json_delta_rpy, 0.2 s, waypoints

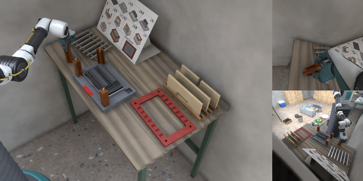R 698 -250 106, 0 0 -100, 98 21 0, 21, tips 15 27 124, 24 63 125, 6 63 125, -10 40 65, -21 39 59. Base. Camera -371 -807 1071, 65 11 -76, 17 -99 0

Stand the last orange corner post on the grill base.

{"arm": {"position": {"x": -0.3, "y": -0.1, "z": 2.9}, "rotation": {"roll": 0.0, "pitch": 0.0, "yaw": -0.3}, "grip": 0.05, "thumb": {"thumb_x": 1.9, "thumb_y": 15.5, "thumb_z": -4.3}, "index": {"index_x": -0.9, "index_y": -8.5, "index_z": -2.0}, "middle": {"middle_x": -1.1, "middle_y": -7.6, "middle_z": -3.0}, "ring": {"ring_x": 0.0, "ring_y": 0.0, "ring_z": -2.9}, "little": {"little_x": 0.6, "little_y": 0.0, "little_z": -2.6}}, "base": {"forward": 0.1, "left": -0.2, "turn_left": 0.0}}
